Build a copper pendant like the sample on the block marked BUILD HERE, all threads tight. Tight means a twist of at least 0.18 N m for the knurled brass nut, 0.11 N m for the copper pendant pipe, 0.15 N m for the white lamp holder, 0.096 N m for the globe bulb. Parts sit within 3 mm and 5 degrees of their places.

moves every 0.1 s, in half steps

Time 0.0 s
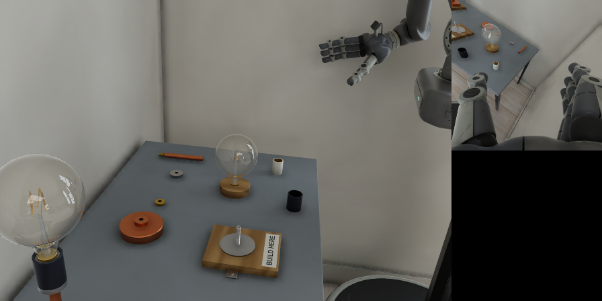C526 R599589596411543484470473592152t500408676i530590678m500590678r470590678e643470568

hold
B503500506
B511500520
B521501537
R491502499 B530501551
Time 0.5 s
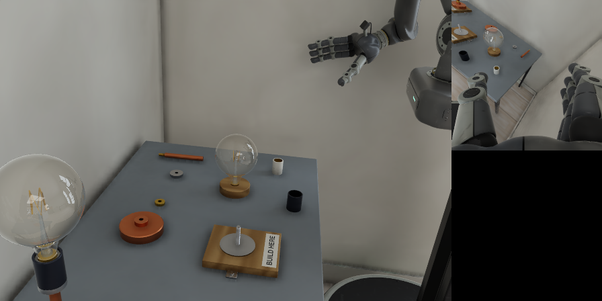C526 R585589592413543477463473589152t500408676i530590678m500590678r470590678e635470568

B534502559
B534502560
B531502554
B524501540
B514500523
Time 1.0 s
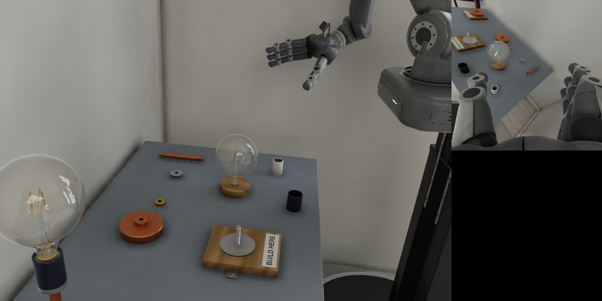C526 R553589578419543460446473580152t500408676i530590678m500590678r470590678e606470563

R506498501
hold
hold
R498500500
hold
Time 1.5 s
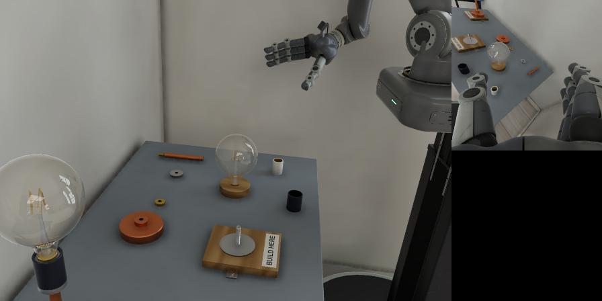C526 R553589578419543460446473580152t500408676i530590678m500590678r470590678e605470563

hold
hold
Ri500505498r500505498
Ri500516492r500516492
Ri500522488r500522488
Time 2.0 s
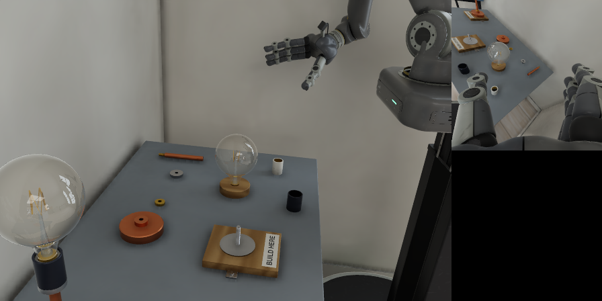C526 R554589578419543460446473580152t500408676i530600674m500590678r470600674e605470563

Ri500522486r500522486
Ri500516489r500516489
Ri500512491r500512491
Ri500508494r500508494
Ri500505496r500505496
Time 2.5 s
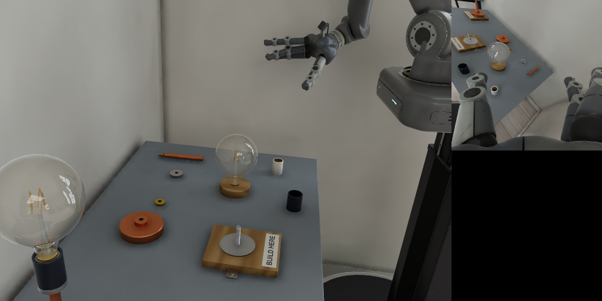C526 R554589578419543460446473580152t500407676i530623658m500590678r470623658e605470563

hold
R493502491
R482504481t500503500m500497500
R465510463t500512500m500489500
R449516446500500498500m500489500
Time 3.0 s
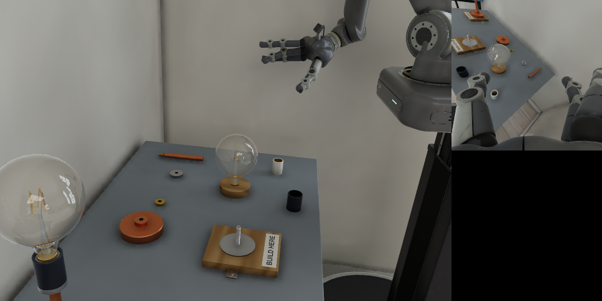C526 R548591572419543460446474580144t500415677i530624657m500582679r470624657e603470562

R438518431501500494500t500510499m500489499
R433520426501498492500t500500501m500497501
R431520422503498490500t500510503i500496504m500482503r500496504
R429522424503498490500t500501500i500500499m500499500r500500499
R429522424503498488500t500502498i500501499r500501499
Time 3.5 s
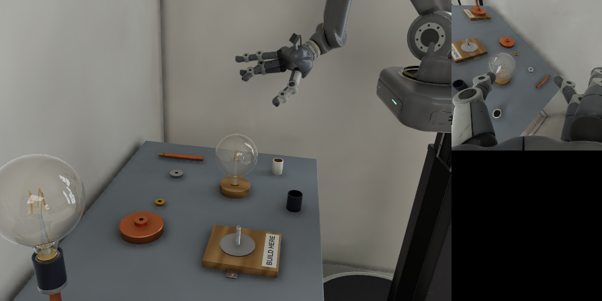C526 R529597551424550459442477578123t500423678i530622659m500570680r470622659e592468551

R429522422503498488500t500500498m500507498
R429524422503500488500t500508501i500498502m500485501r500498502
R431524424503500488500t500501499i500501500m500501499r500501500
R431524426503498490500t500499499m500504499
R429526424503498490500i500501499r500501499
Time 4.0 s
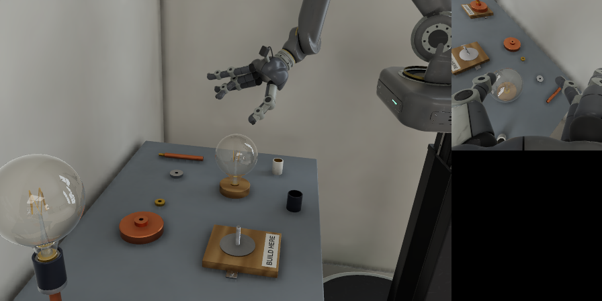C526 R510604530431559458438482577125t500424676i530625657m500572678r470625657e580469538

R429526424503498488500
R429528424503498488500i500501499r500501499
R429528426503498490500
R429530426503498490500i500503497r500503497
R429530426503498488500
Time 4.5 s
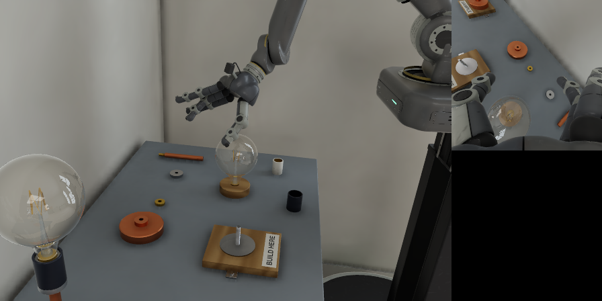C526 R491612508440567457435489575127t500423676i530623659m500574678r470623659e569473525

R431532426503500488500
R431532428503500490500
R431534426503498490500
R431538428503498490500
R432542430503498490500
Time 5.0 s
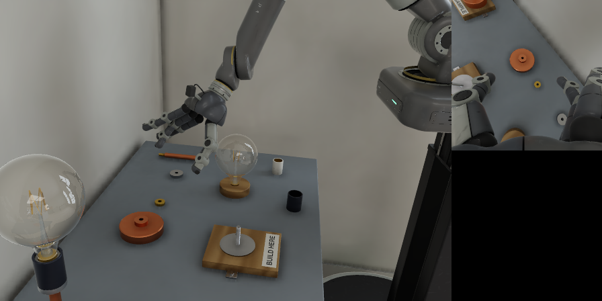C526 R473623487448574458432495573128t500423676i530622659m500574678r470622659e558483514

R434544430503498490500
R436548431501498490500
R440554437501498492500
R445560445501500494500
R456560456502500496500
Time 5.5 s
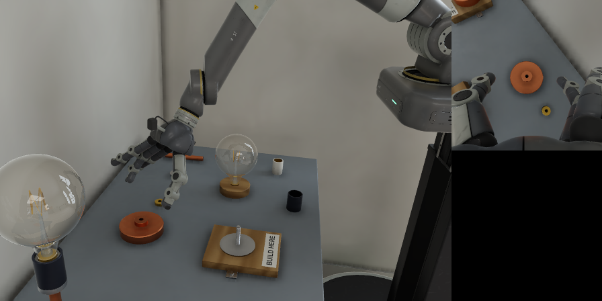C526 R457638469456579458431500572128t500423676i530622659m500574678r470622659e546501505

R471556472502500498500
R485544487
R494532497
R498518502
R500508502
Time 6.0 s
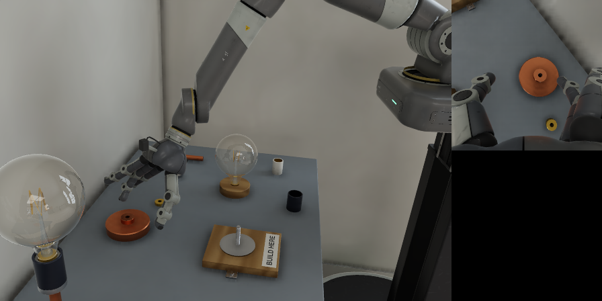C526 R454647466457580458431500572128t500423676i530622659m500574678r470622659e541511502

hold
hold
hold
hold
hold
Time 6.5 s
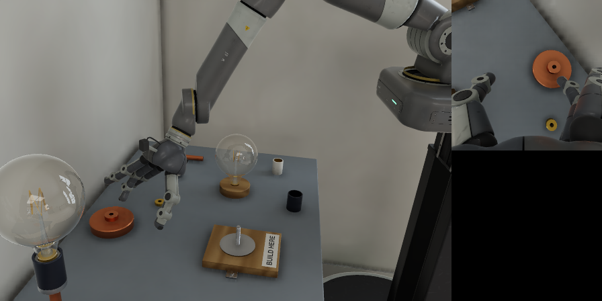C526 R454648466456580458431500572128t500423676i530622659m500574678r470622659e541512502

R498490500
R496478502
R486470505500506500500
R473468508500514500500
R459482514500518500500
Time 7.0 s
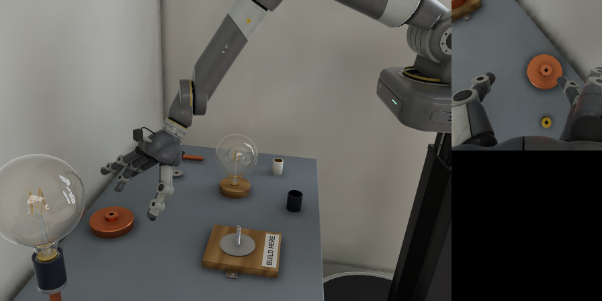C526 R449641468454580461436500577128t500423676i530622659m500574678r470622659e542508501

R451500516500520500500
R453520514500520500500
R463532511500518500500
R479534508
R490528503502504502500
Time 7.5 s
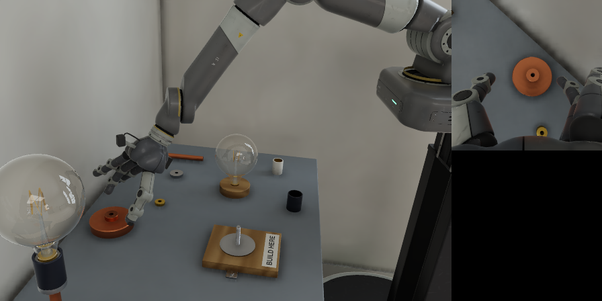C526 R440648471449580468447501585128t500423676i530622659m500574678r470622659e540517497

R496516502
hold
hold
R500488500500502500500
R498476500500504500500
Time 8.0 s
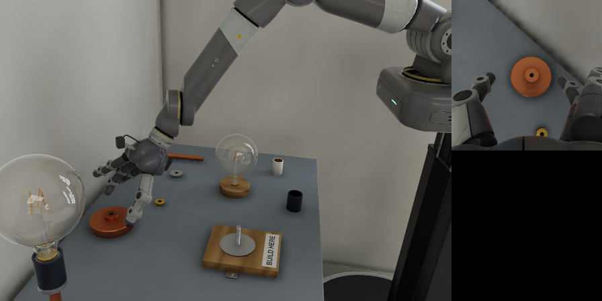C526 R439647471448580469449500586128t500423676i530622659m500574678r470622659e539517497

R492470501500510500500
R486474503500516500500
R480498504500520500500
R476520506500520500500
R484532503500514500500
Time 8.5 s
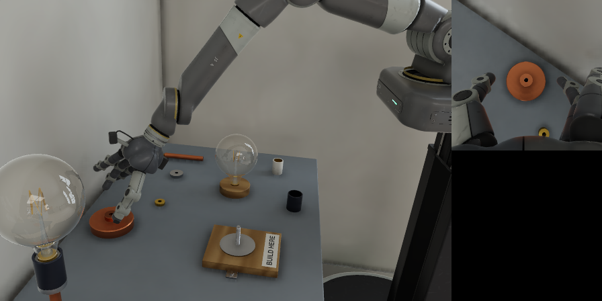C526 R435647472445580477462500593128t500423676i530622659m500574678r470622659e540517493

R492528503500508500500
R498516502
R498504500
R498502500500500502500
hold
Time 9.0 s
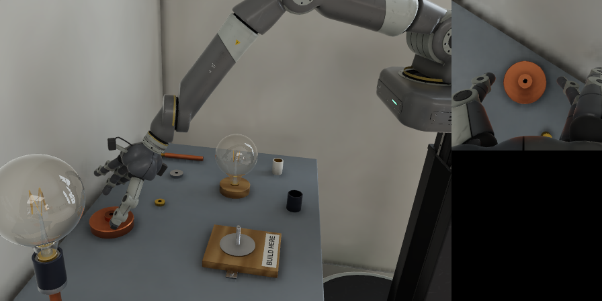C526 R434650472444580478465500593128t500423676i530622659m500574678r470622659e539521493

R500500500
hold
hold
hold
R500516502t500501500i500503498m500499500r500503498
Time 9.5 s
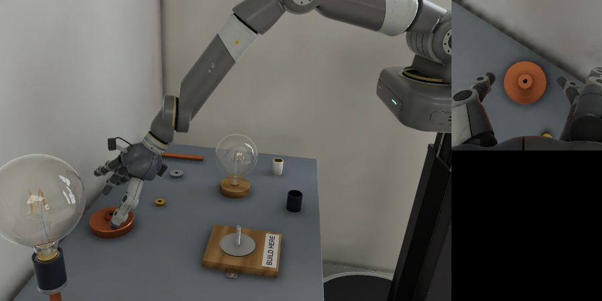C526 R434650472443580478465500593128t500423676i530622659m500574678r470622659e539521493

R502532500t500507501i500501499m500490501r500501499
R500540500t500504500i500502498m500497500r500502498
R498536498t500504501i500500499m500494501r500500499
R500528500t500511501i500495504m500485501r500495504
R500516500t500502500i500501499m500497500r500501499
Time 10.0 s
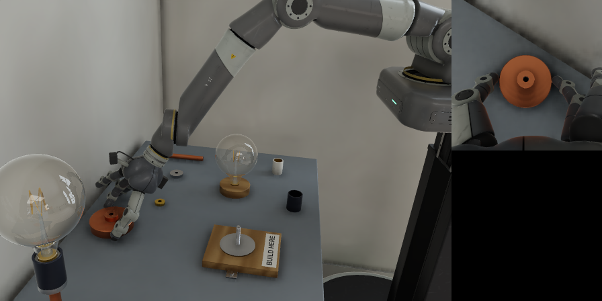C526 R434659472444580479465500593106t500432677i530621660m500561679r470621660e537528492

R500508500t500501499m500498499
Rt500501500i500502498m500496499r500502498
Rt500512501i500495504m500479499r500495504
R500500500t500522500i500492506m500466496r500492506
Rt500523500i500492506m500466496r500492506
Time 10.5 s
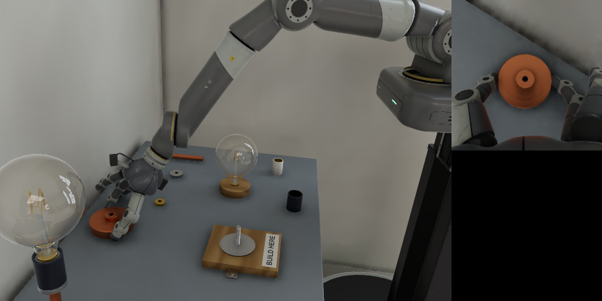C526 R434660472444580478465500593102t500433676i530618662m500558678r470618662e537529492

Rt500526499i500492506m500464495r500492506
Ri500492505r500492505
Ri500492505r500492505
R500498498i500492505r500492505
R502488498i500493504r500492505
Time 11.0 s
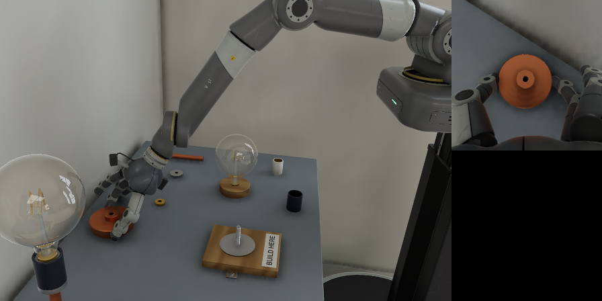C526 R434660472444580479465499593101t500434676i530606670m500558678r470611666e537529492

R506476497i500493504
R524464494498496500500i500493504r500493504
R547456488500488500500r500494504
R568452480500476500500i500495503r500495503
R586456474500466498500i500495502r500495503
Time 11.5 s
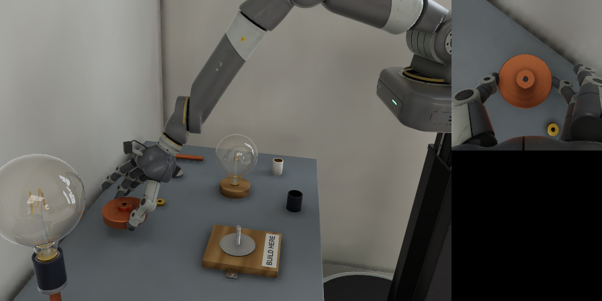C526 R446649469446580472453500588101t500434676i530597675m500558678r470601673e541516488

R596462473500462498500r500494503
R598466473500460498500e522440518
R600470471500458498500r500495503e520446524
R600474471500458498500
R600478471500458498500
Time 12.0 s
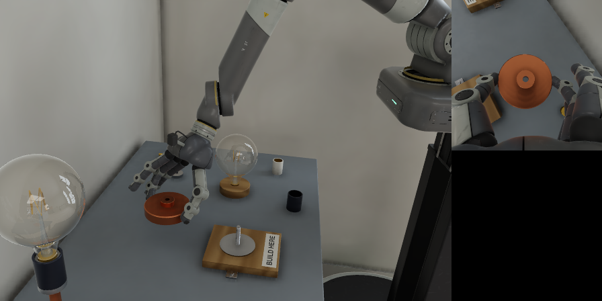C526 R473640461460580455424499565101t500434676i530594676m500558678r470595676e548500491

R602482469498458498500
R602486469498458498500
R600488471500458498500
R598494471500460498500
R594504472500464496500
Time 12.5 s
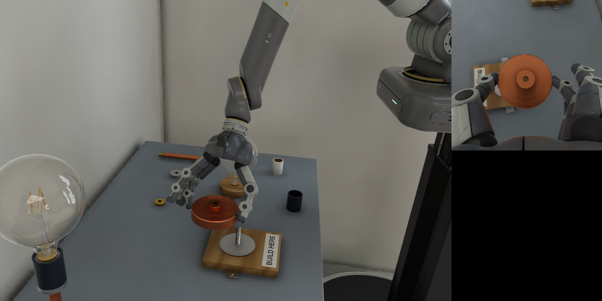C526 R501637453480580444405499532101t500434676i530594676m500558678r470594677e553491493

R576514475500474496500
R559524481498484498500
R535528489498492498500
R516526497
R504516500
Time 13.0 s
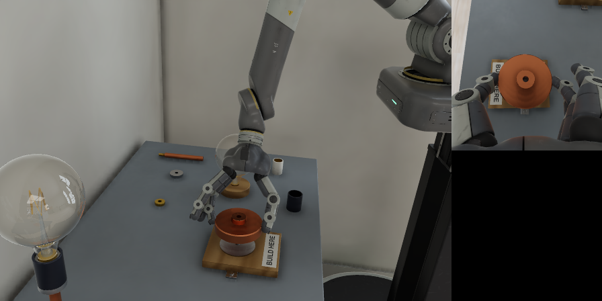C526 R512644449487580441403500523101t500434676i530594676m500558678r470594677e551494493

R502508500
hold
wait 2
R500500502
R500502502
R500506502
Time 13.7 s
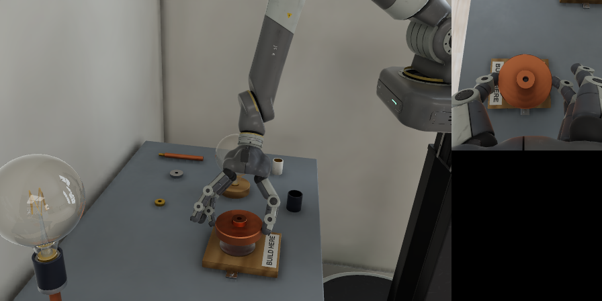C526 R512645450487580441403500522101t500434676i530594676m500558678r470594677e550495493

R500508502
R502510500
R502510500
R500508500
R500508500
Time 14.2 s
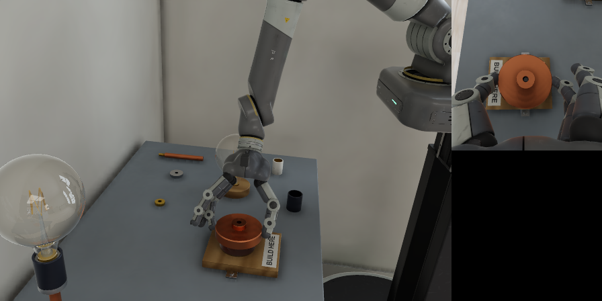C526 R512647450487580441403500522101t500434676i530594676m500558678r470594677e549497493

R500508500
R500510502
R500510502
R502508500
R500508500
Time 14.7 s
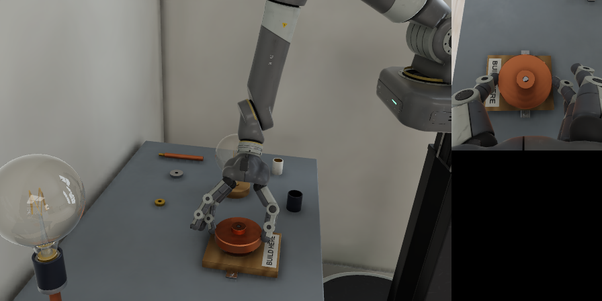C526 R512650450487580441403500523101t500434676i530594676m500558678r470594677e547500493

R500508500
R500508500
R500508500
R500510500
R500510502
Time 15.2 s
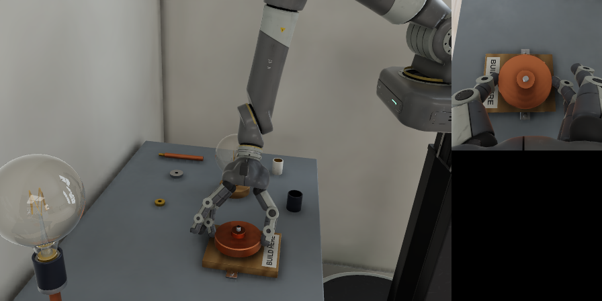C526 R512653449487580441403500522101t500434676i530594676m500558678r470594677e546502493

R502508502
R500508500
R500506500
hold
hold
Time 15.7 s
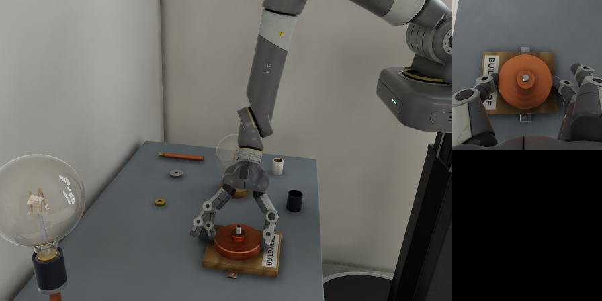C526 R512655450487580441403500522101t500434676i530594676m500558678r470594677e545504493

R502502500t500519500m500472497
Rt500506500m500490500
R500500500t500499500m500501500
Rt500498500m500502500
Rt500497500m500503500
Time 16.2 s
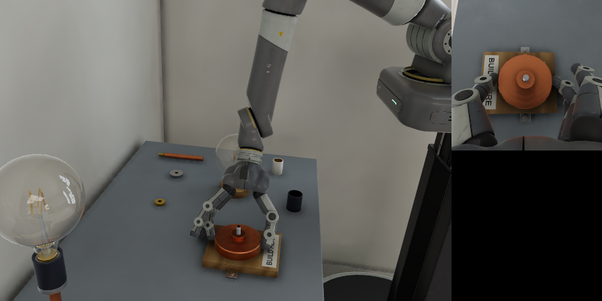C526 R512655450486580441403500523107t500431676i530594676m500561678r470594677e545504493

R500496500t500496501m500503501
R500488500t500488501i500513493m500514500r500515492
R500478502502498502500t500490500i500522488m500512500r500520488
R493468509504494504500t500495499r500520487
R481464518507488505500t500502499i500519487m500496499r500519486
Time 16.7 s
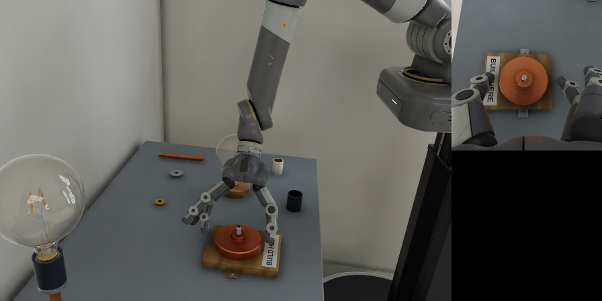C526 R511650451487581442402498519129t500422676i530615665m500574678r470614665e547500493

R461466536515474513500t500509500m500489500
R444470551526458522500m500488500
R435476556530446525500t500509500m500488500
R431484560532440525500t500508500i500501499m500488500
R427488565534438523500t500507500m500488500e501510468
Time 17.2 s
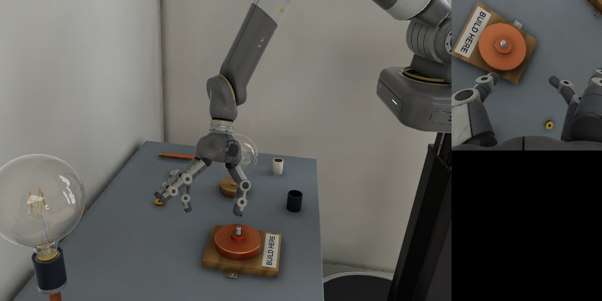C526 R494643466491591459407477471099t500433676i530624657m500555678r470624657e551495491

R429492564534438519500t500508500m500488498e495522464
R431498560531436515500t500509499m500488492e490530473
R429502563531434513500t500510500m500488487
R429506563531434511500t500510500m500488485
R431510562531434507500t500510500m500490490
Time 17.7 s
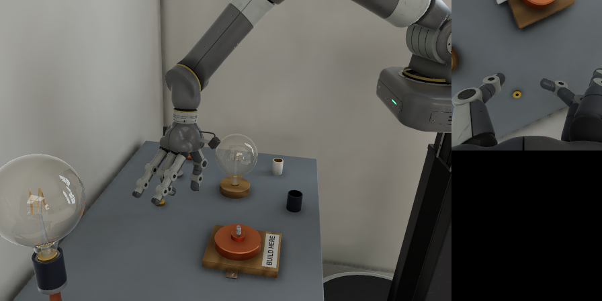C526 R475644483497598483447484417066t500445676i530625657m500534663r470624657e547504485

R433516560528436503500t500510496m500497495
R435524558524440502500t500512490m500498499
R448532549518454500500t500512485m500498499
R461538536512472501500t500512486m500498500
R478536520506488501500t500508495i500499501m500497499r500500501
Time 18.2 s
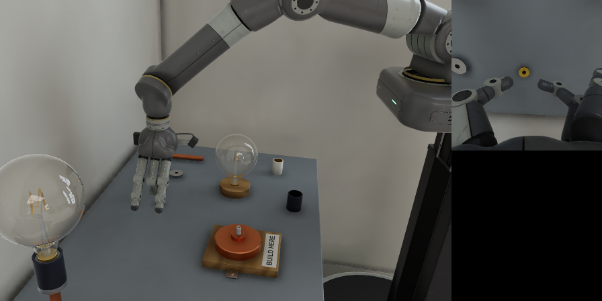C526 R460652496500600500488500401043t500464661i530625657m500530660r470625657e540522488

R491528507t500503503i500496503m500490497r500495504e494530497
R498516502500500502500t500497502i500500499m500500501r500499500
R500506500t500499497i500501499m500503501r500501499
R502502500500500500500t500501495
Rt500503497m500502500
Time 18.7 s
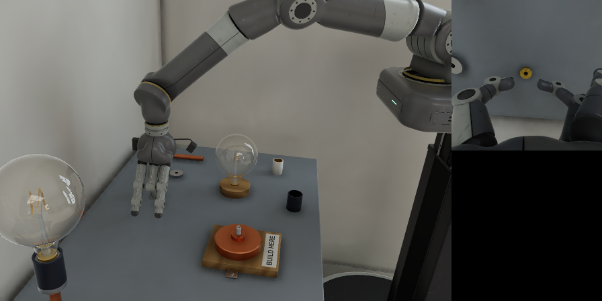C526 R460655497500600500489500401041t500465659i530625657m500530660r470622660e539527487

hold
Rt500503499m500498499
R500502500t500501500m500499500
R500514500t500503499i500499501m500497499r500501499
R500528500t500502500i500500499m500499500r500502498
R500536500t500502499i500499501m500497499r500501499
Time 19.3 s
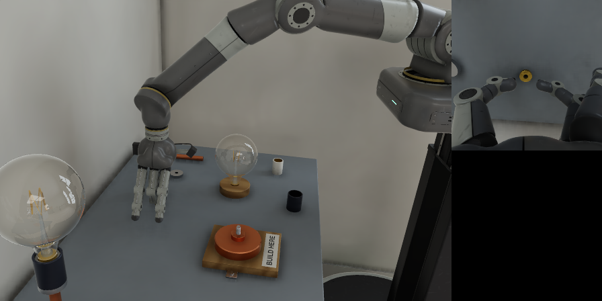C526 R460659497500600500489500401036t500469658i530624658m500528659r470622660e538529488

R500534500t500503500i500501499m500497500r500503497
R502526500t500504501m500496501r500503497
R500516500t500504501m500496501
Rt500504500m500496500
R500502500t500504500m500495500
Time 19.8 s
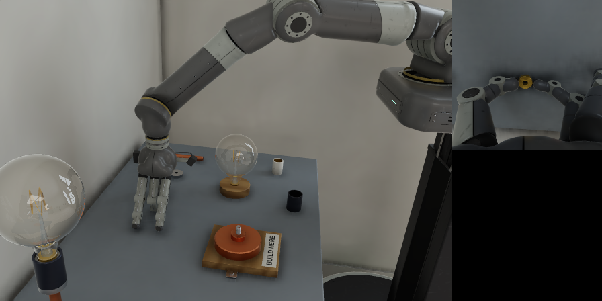C526 R460664497500600500489500401025t500474658i530625657m500522660r470621660e537534488

R500500500m500495500
Rt500504499m500495500
Rt500499499m500495500
Rt500501499i500499501m500497499r500503497
Rt500502498i500494505m500496497r500500499
Ri500493506r500498501
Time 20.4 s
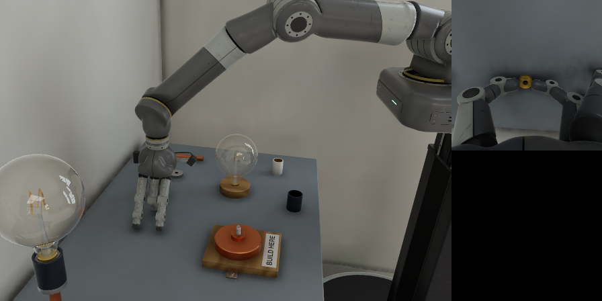C526 R460664497500600500489500401020t500475658i530621660m500518660r470618662e537534488

R500498502t500504499i500492506m500495498r500499501
R500490500i500493506r500501500
R502476498i500494505
R511456489500492500500t500504499i500494504m500494498r500499500
R524442478500484500500t500505498i500497502m500493497r500495503
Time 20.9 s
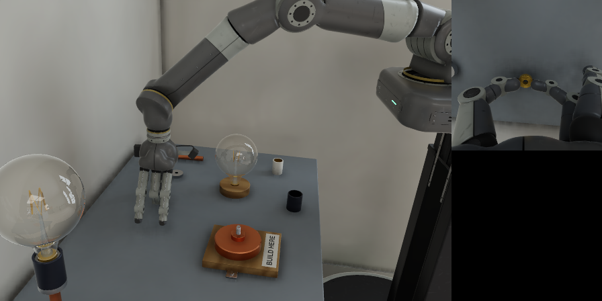C526 R462657495500600500493500400018t500476658i530611668m500517660r470616664e538528488

R541438460500470500500i500497502m500492497r500492505
R554442447502456500500t500506497i500494503m500491496r500492505
R563452440502450498500t500507497i500494504r500492505e535424469
R569460436500448498500i500493504m500490495r500492505e537432469
R570468434500448498500i500493504r500492505e538438475
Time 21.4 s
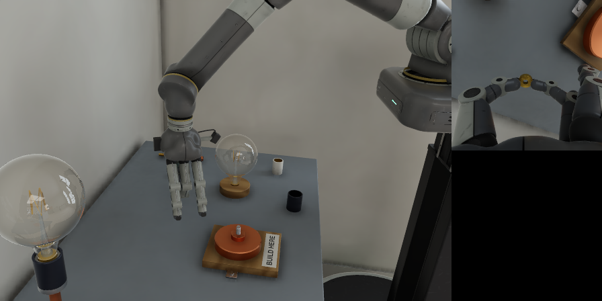C526 R478644480499600500535500406018t500476658i530604672m500517660r470604672e547506481

R570472432502448498500m500489495r500491504
R570476432502448498500i500495502r500493503
R572482429500448498500
R572486431500448498500i500496502r500498501
R572490431500450498500
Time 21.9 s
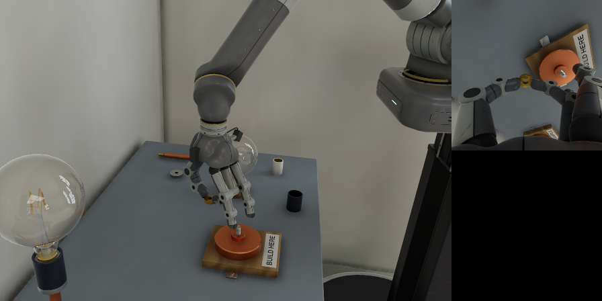C526 R498639462499600500576501435018t500476659i530597676m500517661r470595676e557493476

R568496434500454498500
R563504440500460500500
R550510451500474500500e518494472
R539516462500486498500e512502473
R524522478500494498500
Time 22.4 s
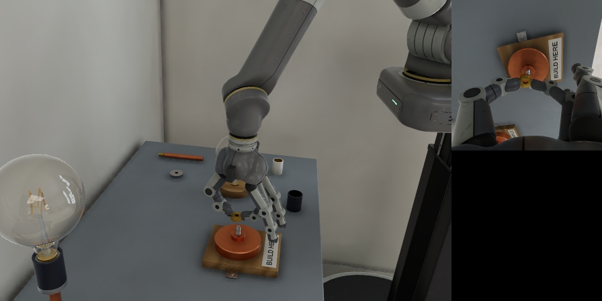C526 R512641448500600500591500458018t500476659i530595676m500517661r470595676e563489469

R509522493
R502512498
R500506500
hold
hold
hold
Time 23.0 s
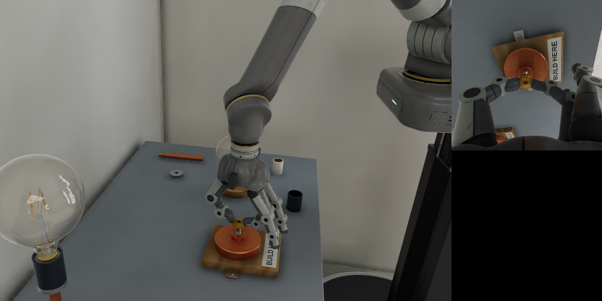C526 R513644448500600500591500458018t500476659i530595676m500517661r470595676e562491468

R500500500504500500500
R500504498512500495500
R500508498512500495500
R498508498506500497500
R500508502
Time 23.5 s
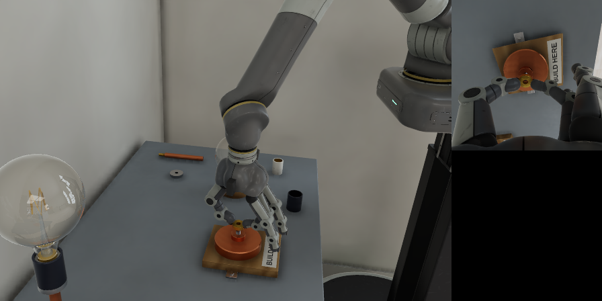C526 R513645447503600507591500458018t500476658i530595676m500517660r470595676e563494464

R500508502
R500510500
R500510498
R500508500
R500510500
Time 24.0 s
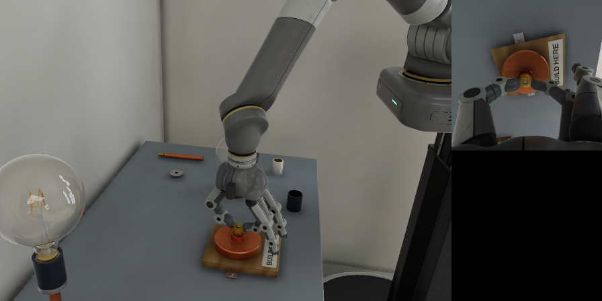C526 R513648448503600506591500458018t500476658i530595676m500517661r470595676e562496463

R500510500
R500510500
R500506498
hold
hold
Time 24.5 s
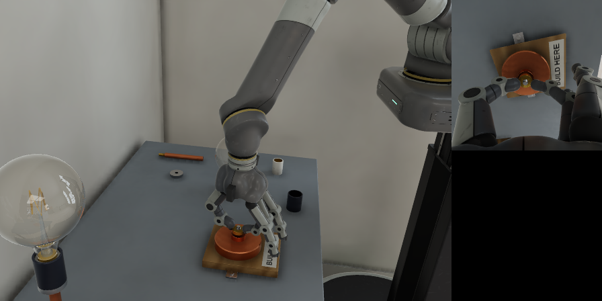C526 R513649448503600506591500458018t500476658i530595676m500517660r470595676e561497463

R498506498500546500500t500510495i500501499m500484491r500501500
R496504498500592500500t500513494m500481489e510512473
R496504498500606500500
R496504498500608500500i500499500m500480488r500499500
R496506500500608500500
